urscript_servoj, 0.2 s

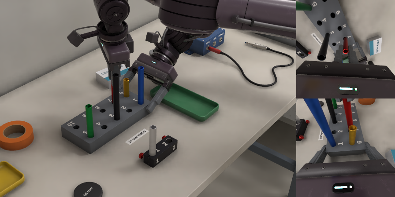R joints 73 -8 -109 40 -15 34 -112, 578 242 24, 0 85 -53, 100 0 0, 100. L joints 108 48 -117 80 -68 16 3, 587 306 117, 12 -13 -98, 85 -49 17, 14. Torso joints 710. Camera -100 997 728, 53 -63 -57, -76 -65 2
servoj([1.2752, -0.1312, -1.9062, 0.6915, -0.2556, 0.5882, -1.9623]) # right
rq_move(24) # right
servoj([1.8771, 0.8346, -2.0373, 1.3896, -1.1916, 0.2871, 0.0522]) # left
rq_move(223) # left
set_torso([0.710])

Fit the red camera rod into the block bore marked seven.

servoj([1.2768, -0.1289, -1.9055, 0.6951, -0.2553, 0.5891, -1.9619]) # right
rq_move(47) # right
servoj([1.8699, 0.8449, -2.0363, 1.4017, -1.1812, 0.2781, 0.0555]) # left
rq_move(255) # left
